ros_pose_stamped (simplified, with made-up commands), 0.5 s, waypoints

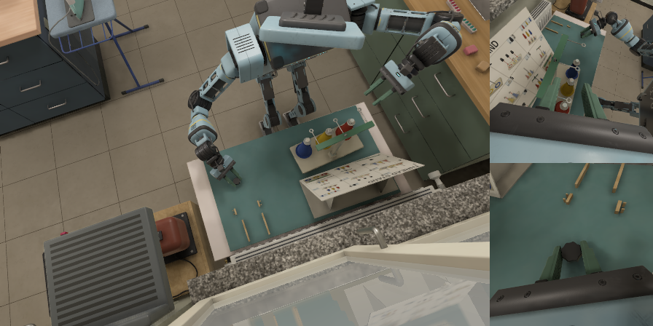R 502 -459 795, 67 38 -64, 50 -87 2, 32. L 471 105 1129, 13 -75 -65, -99 -17 0, 38. Base. Camera 826 -434 2037, -30 3 -95, 33 94 -7
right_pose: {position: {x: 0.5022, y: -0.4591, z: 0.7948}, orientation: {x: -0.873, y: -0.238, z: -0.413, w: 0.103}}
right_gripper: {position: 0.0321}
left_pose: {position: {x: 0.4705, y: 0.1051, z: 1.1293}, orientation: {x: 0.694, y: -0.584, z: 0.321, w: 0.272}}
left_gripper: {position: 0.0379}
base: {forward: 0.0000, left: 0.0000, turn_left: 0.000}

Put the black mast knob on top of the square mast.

right_pose: {position: {x: 0.5022, y: -0.4489, z: 0.8450}, orientation: {x: -0.871, y: -0.245, z: -0.412, w: 0.108}}
right_gripper: {position: 0.0004}
base: {forward: 0.0000, left: -0.0002, turn_left: 0.000}
